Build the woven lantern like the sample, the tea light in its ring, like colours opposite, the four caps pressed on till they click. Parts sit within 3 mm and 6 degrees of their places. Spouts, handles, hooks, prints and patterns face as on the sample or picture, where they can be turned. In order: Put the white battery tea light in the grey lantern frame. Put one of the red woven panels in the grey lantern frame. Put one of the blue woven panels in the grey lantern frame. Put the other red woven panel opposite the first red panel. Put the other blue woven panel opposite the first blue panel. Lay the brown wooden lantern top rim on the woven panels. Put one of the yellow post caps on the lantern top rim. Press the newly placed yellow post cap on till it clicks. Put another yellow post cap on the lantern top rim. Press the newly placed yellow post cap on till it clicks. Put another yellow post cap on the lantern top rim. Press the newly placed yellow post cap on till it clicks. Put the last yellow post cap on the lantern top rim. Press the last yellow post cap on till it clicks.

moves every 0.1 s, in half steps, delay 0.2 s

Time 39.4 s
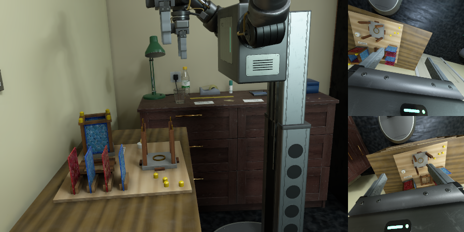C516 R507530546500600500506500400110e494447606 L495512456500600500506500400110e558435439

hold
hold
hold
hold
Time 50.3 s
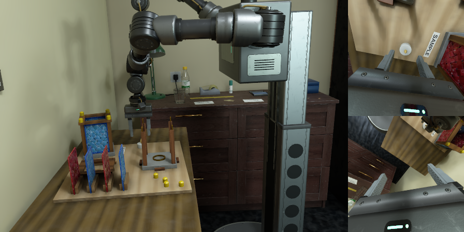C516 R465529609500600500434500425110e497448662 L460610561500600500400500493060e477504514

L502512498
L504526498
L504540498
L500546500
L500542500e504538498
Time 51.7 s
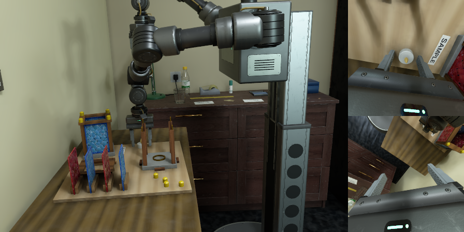C516 R465529609500600500434500425110e497448662 L461621561499600500400499493053e478515514

hold
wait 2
L500486498
L500470498
L500444498
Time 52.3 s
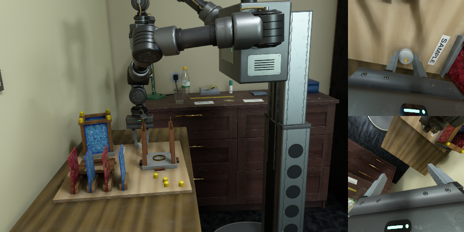C516 R465530609500600500434500425110e497448662 L461621561499600500400499493036e478515514

L504424497
L507404489
L510396481e500418464
L516396468e505412456
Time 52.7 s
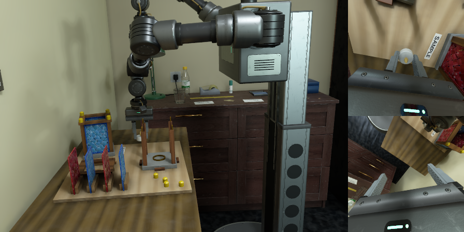C516 R465530609500600500434500425110e497448662 L461608560499600500400499493036e477504510

L521400456
L529414443
L534424432
L542442416
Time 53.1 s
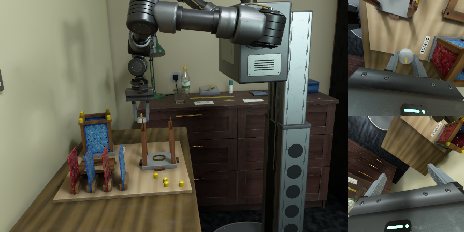C516 R465530610500600500434500425110e497448662 L464586553499600500400499493036e479487498

L545458409
L547478407e525474408
L545488411e527482413
L539498424e523494424
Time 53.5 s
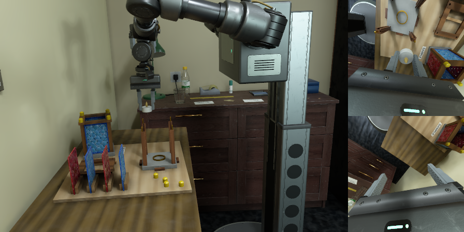C516 R465530609500600500434500425110e497448662 L472576538499600500400499493036e482480484

L529504441e519500444
L519512462
L508520481
L505542495
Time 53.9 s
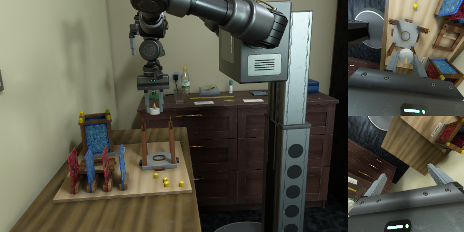C516 R465530609500600500434500425110e497448662 L481575521499600500400499493036e487478466

L502564498
L500586500
L498600500
L500602500e483576510
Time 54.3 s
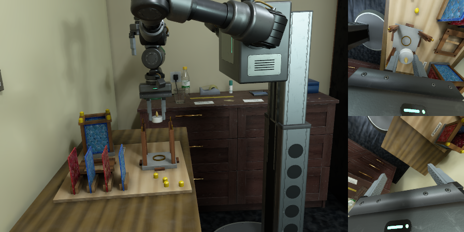C516 R465529610500600500434500425110e497448662 L481583519500600499400500493036e485485466

L500590500
L500570500
L500552500
L500530502
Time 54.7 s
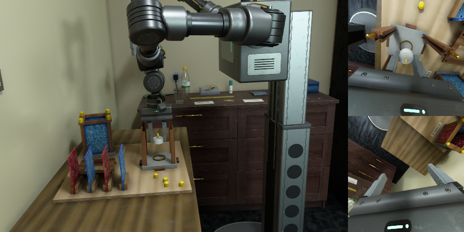C516 R465529609500600500434500425110e496447662 L481603519500600500400500493036e482500469

L502516500
L500506500
hold
hold
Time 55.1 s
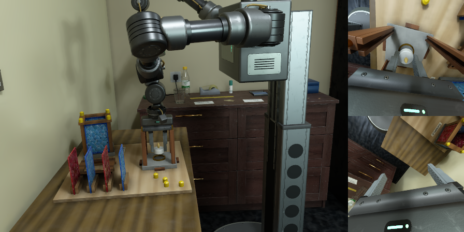C516 R465530609500600500434500425110e496447662 L481611519499600500400499493036e481507469

hold
L500508498
L500516498
L500520498
L500518500
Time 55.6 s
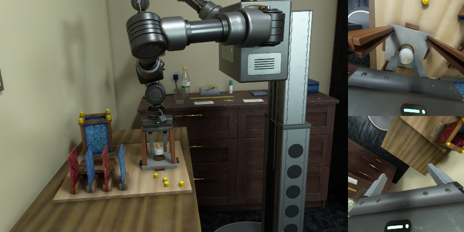C516 R465529609500600500434500425110e496447662 L481612519499600500400499493036e481508469

L500516502
L500512502
L500506500
hold
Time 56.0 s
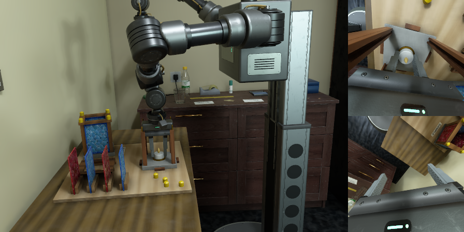C516 R465529609500600500434500425110e496447662 L481616519499600500400499493036e481511470

hold
L500500500502500500514
hold
hold
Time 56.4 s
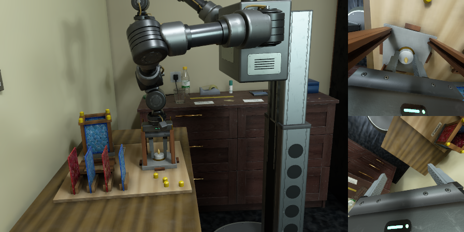C516 R465529609500600500434500425110e496447662 L481617519499600500400499493036e481512470

hold
hold
hold
L500494500
L500482500
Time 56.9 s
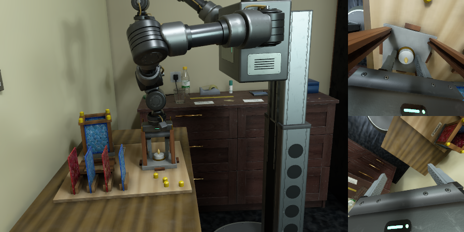C516 R465530609500600500434500425110e496447662 L481617519499600500400499493050e482512469

L500458500
L500430500e502438498
L502408500
L502396500
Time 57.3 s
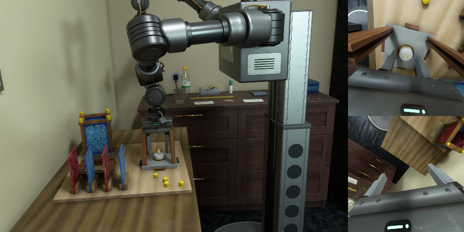C516 R465530609500600500434500425110e496447662 L481611519499600501400499493050e482509468

L497394496500500500472
L488402486
L473420471498500498500
L454436450e531446459
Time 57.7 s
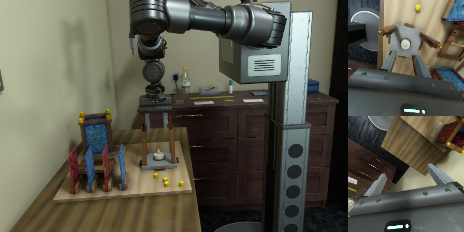C516 R465529610500600500434500425110e497448662 L481590518499600501400499493049e484492466

L438454432
L427470423500500498500
L425484421
L423492418
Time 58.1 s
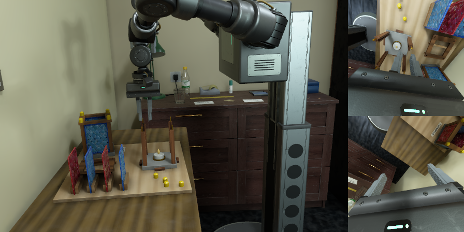C516 R465529610500600500434500425110e497448662 L470577507500600500400500493022e490481458

L423502418
L425508421e501508494
L430520425e494514503
L437534436500500500500e487528507
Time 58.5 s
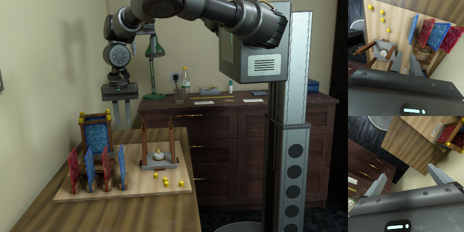C516 R465529609500600500434500425110e497448662 L454576490501600500400501493022e494482451

L455546452e486546502
L475546475e488546501
L491540491
L498524500
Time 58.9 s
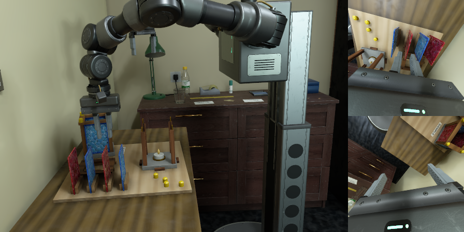C516 R465529609500600500434500425110e497447662 L443583478502600501400502493022e492487452

L502510502
hold
hold
hold
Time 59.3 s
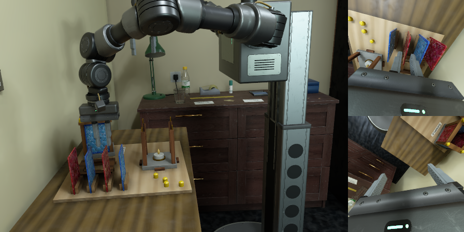C516 R465529609500600500434500425110e497448662 L442588478501600500400501493022e491492452

L500512500500500498500
L500524500
L502538500
L500542500
L502538500
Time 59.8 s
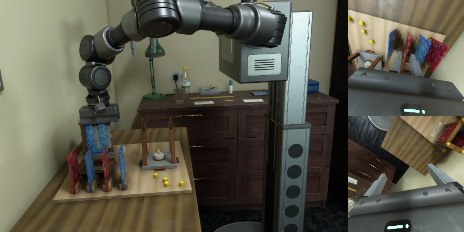C516 R465529609500600500434500425110e497448662 L442590478502600501400502493022e490494452

L502524500
L500512500
L500502500
hold
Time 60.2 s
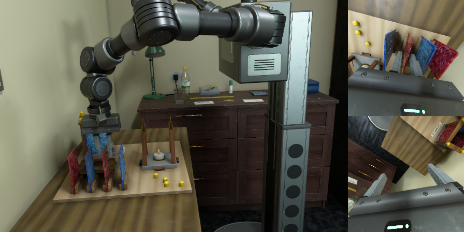C516 R465530609500600500434500425110e497448662 L442598478502600501400502493022e489499453

L500498500498500500478
hold
L500500500
hold
